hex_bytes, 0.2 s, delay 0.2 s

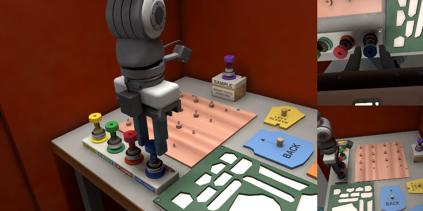R -37 289 429, 0 100 1, 71 0 -70, 36. Base. Camera 368, -4 45 89, 100 9 0

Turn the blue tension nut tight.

8037FD801800800800D84800800800
